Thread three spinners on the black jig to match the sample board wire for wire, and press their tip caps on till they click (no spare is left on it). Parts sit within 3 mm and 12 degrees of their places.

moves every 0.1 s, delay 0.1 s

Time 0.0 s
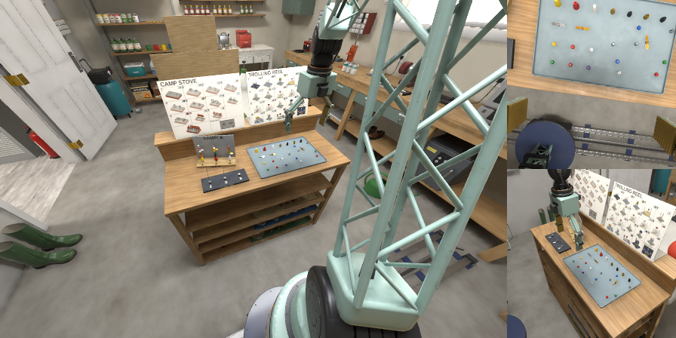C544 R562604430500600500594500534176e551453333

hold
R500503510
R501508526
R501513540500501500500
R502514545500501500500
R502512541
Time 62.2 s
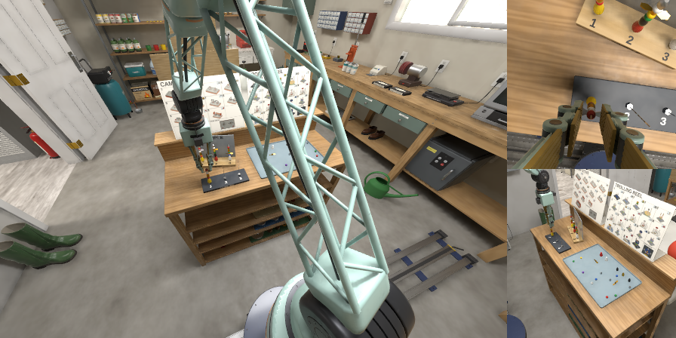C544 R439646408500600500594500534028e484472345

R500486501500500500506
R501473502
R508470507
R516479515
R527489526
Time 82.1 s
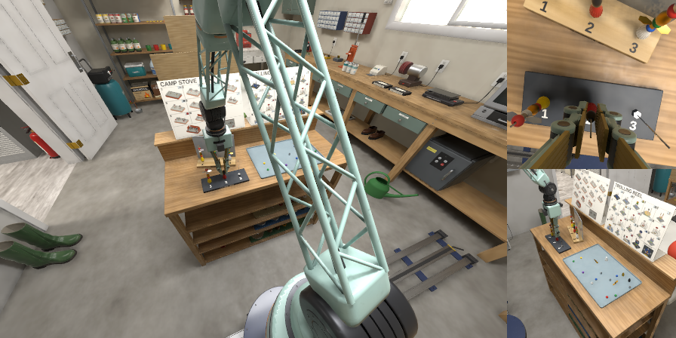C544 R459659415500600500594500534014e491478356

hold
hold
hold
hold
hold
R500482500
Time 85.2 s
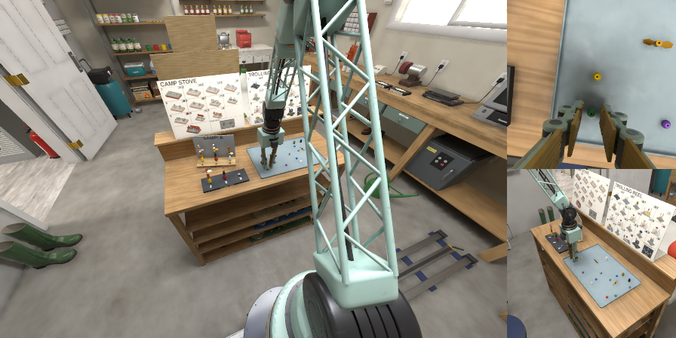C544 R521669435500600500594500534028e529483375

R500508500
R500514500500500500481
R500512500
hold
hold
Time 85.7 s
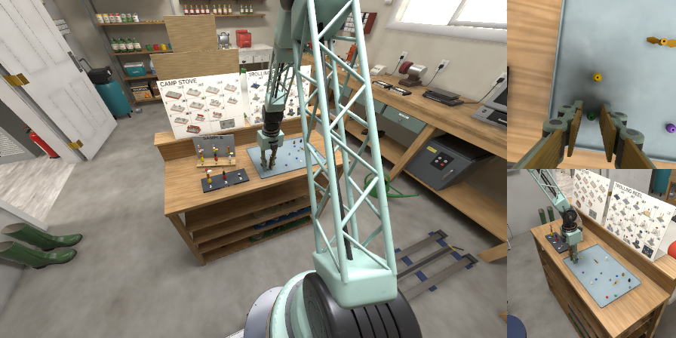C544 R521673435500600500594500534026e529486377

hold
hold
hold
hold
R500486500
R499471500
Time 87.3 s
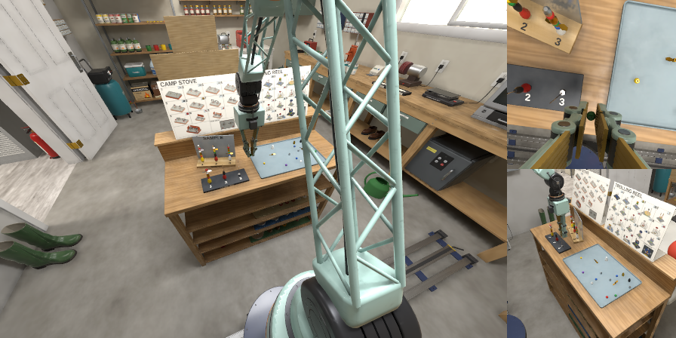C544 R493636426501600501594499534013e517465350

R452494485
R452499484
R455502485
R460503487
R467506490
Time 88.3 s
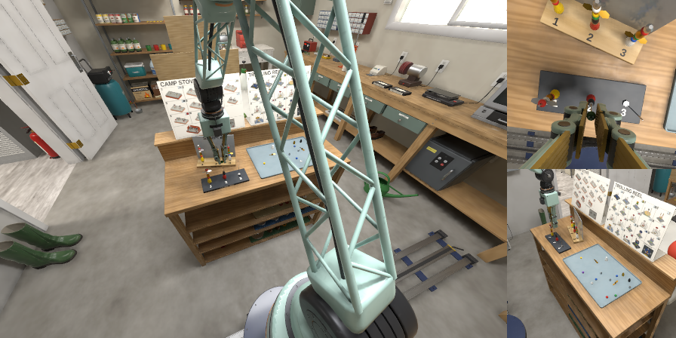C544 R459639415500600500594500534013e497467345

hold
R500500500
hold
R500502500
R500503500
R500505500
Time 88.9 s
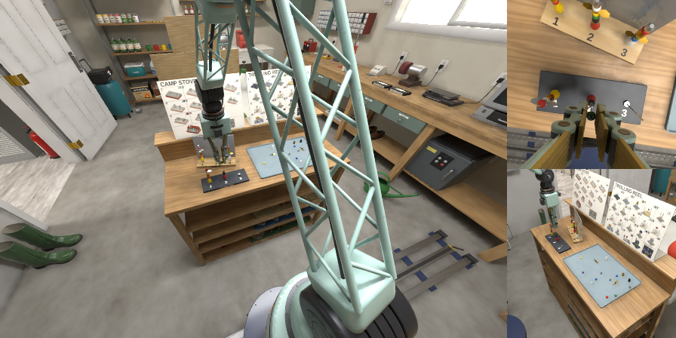C544 R459640415500600500594500534013e497468345

R500505500
R500504500
R500502500
hold
hold
hold
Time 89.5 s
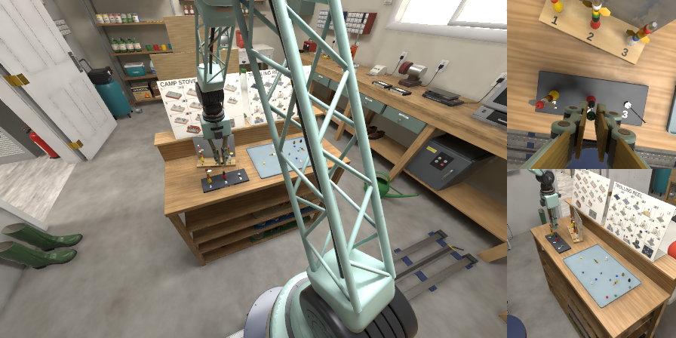C544 R459642415500600500594500534013e497468347

R500515500
R500529500
R500532501
R500522499500500500515
R500511499
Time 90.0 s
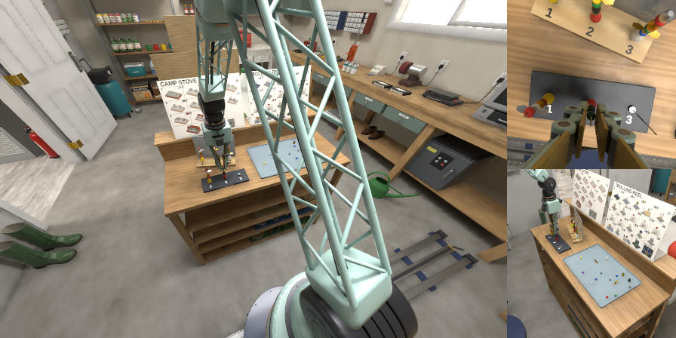C544 R459652415500600499594500534013e494473352

R500504500
hold
hold
hold
hold
R500484500
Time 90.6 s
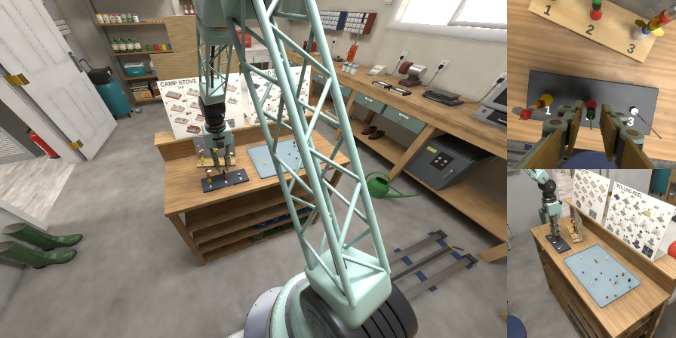C544 R459654415500600500594500534028e493475354

R500468500
R501460500
R503465502500500500500
R511472507
R521479513
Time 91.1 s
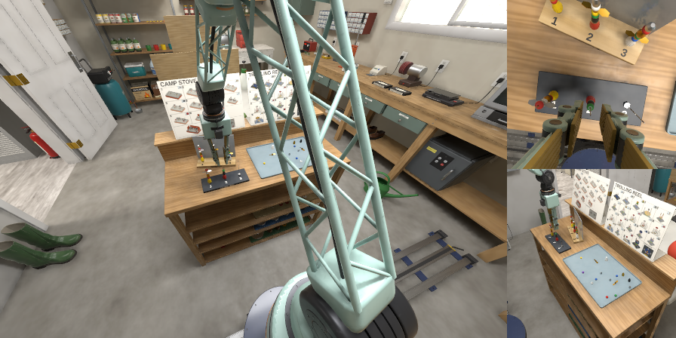C544 R460639415500600500594500534028e498467345

R533491521
R542498526
R546502528
R546505528
R545510527
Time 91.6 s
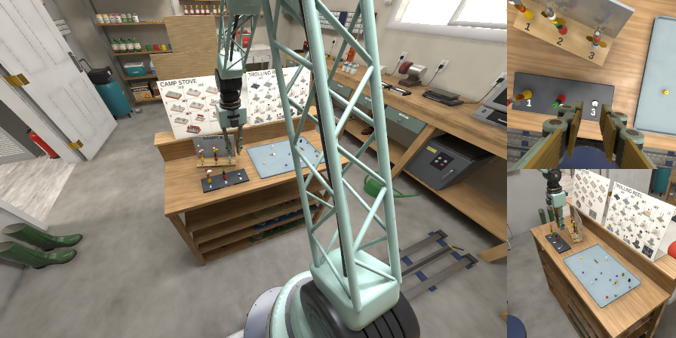C544 R478634426499600499594501534028e509466349

R544516527
R540523525
R538529524
R537533523
R535534521
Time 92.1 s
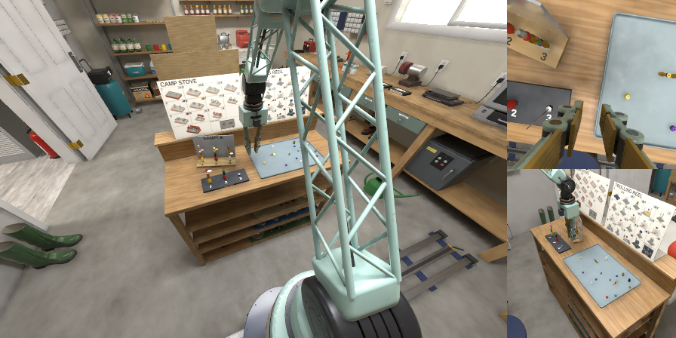C544 R501644440499600499594502534028e520473362

R530535518
R525535515
R517532510
R509528505
R502522502
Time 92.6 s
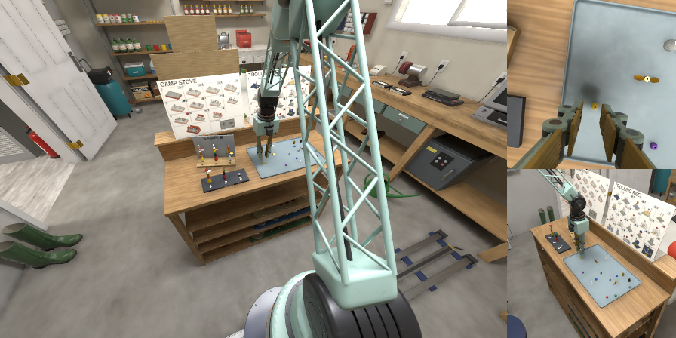C544 R516662449499600498594502534028e527486377

R500516500
R500508499
hold
hold
hold
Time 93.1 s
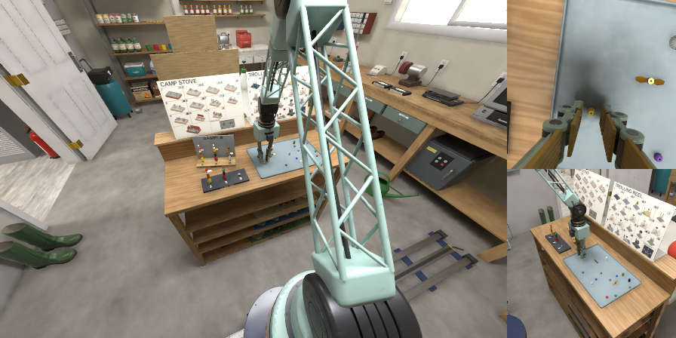C544 R517669449500600500594500534028e527489380

R500507501
R500514501500500500481
R499512500
hold
hold
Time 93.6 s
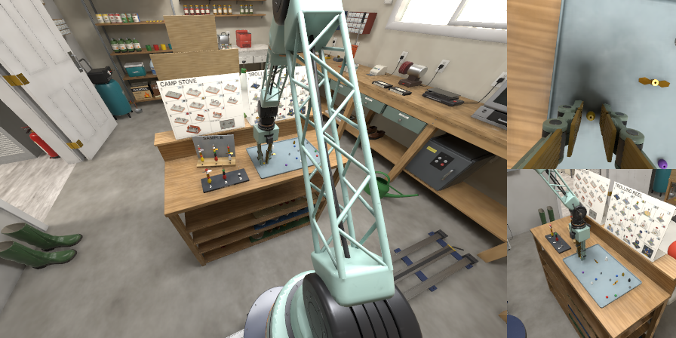C544 R517673449500600499594500534026e526492382

hold
hold
R500500500500500500496
R500500500500500500504
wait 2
R500486501
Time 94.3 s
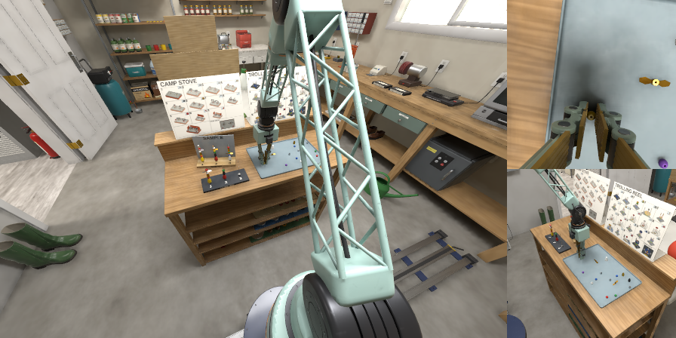C544 R516673450500600500594500534013e526492382

R499471500
R495462496
R488463492
R479463486
R471463483
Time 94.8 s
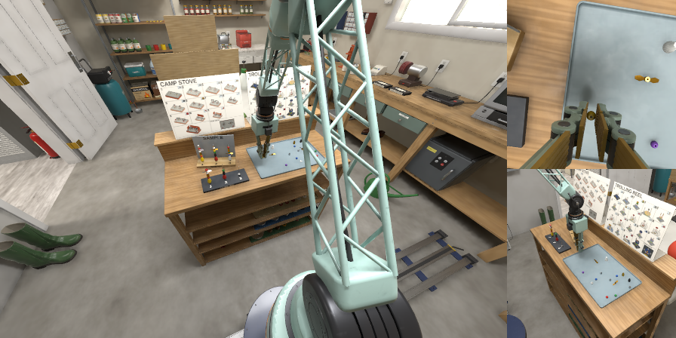C544 R513656447500600501594500534013e526482373

R467466481
R466468479
R464472477
R462476477
R459482475
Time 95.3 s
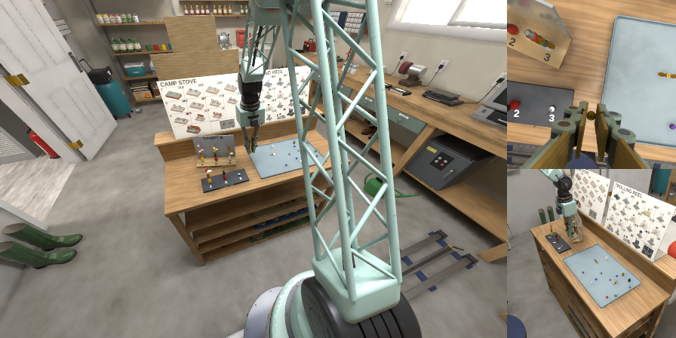C544 R494639436501600501594499534013e517470358

R458488474
R457494474
R457498473
R459501475
R463503478
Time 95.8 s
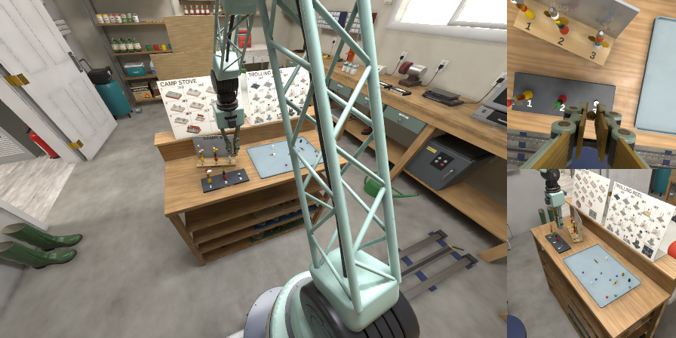C544 R474634424501600501594499534013e506465347

R471507482
R478511486
R487513491
R494512496
R498507499
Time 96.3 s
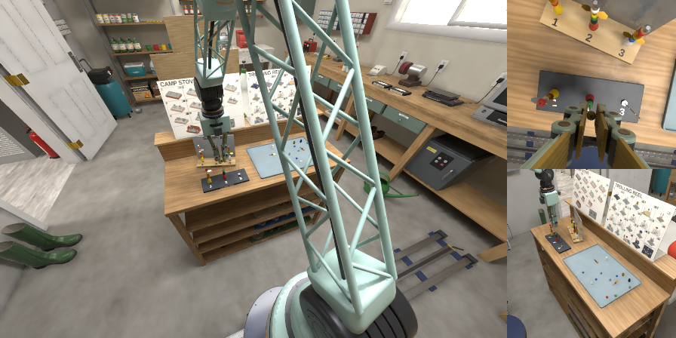C544 R459638415501600500594499534013e498467344

hold
hold
hold
hold
R500502500
R500503500
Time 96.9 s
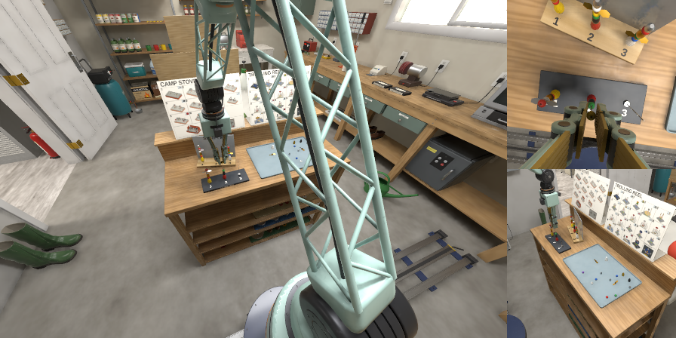C544 R459639415500600500594500534013e497467345

R500505500
R500505500
R500505500
hold
hold
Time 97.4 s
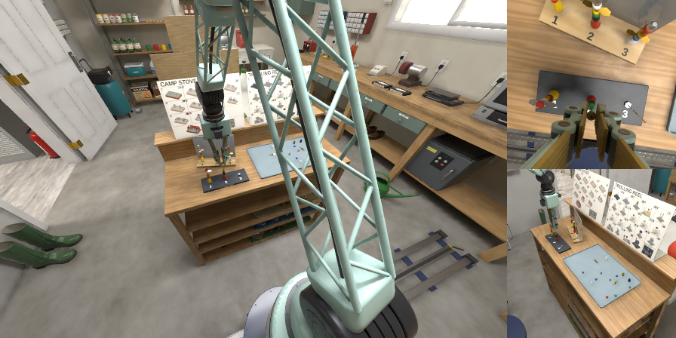C544 R459642415500600500594500534013e497469347

hold
R500511500
R500522500
R500525501
R500517500500500500515
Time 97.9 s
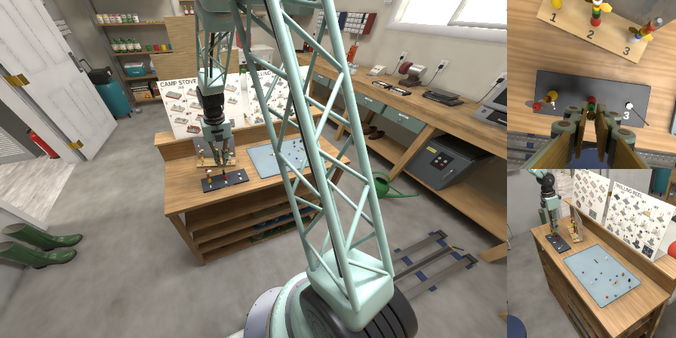C544 R459646415500600500594500534013e495471349

R500508499
R500503500
hold
hold
hold
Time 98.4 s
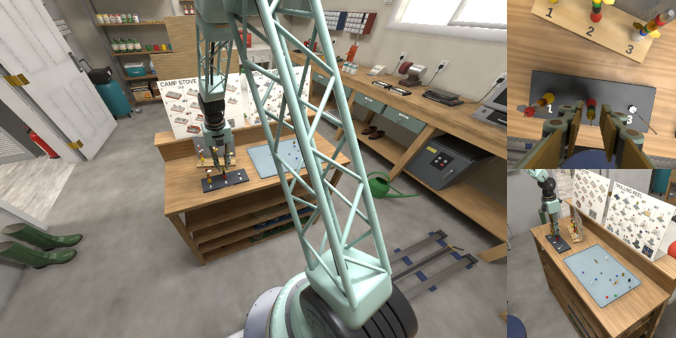C544 R459651415500600499594500534028e494473352

hold
R500485500
R500469500
R502463501501503500500
R505469504500507500500
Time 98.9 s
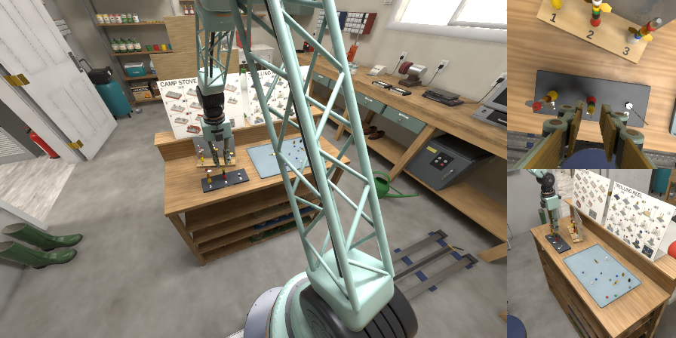C544 R459642415500600500594500533028e496470349

R515478511499511500500
R525484520499514500500
R532494526499517500500
R534499527500518500500
R535502528500518499500
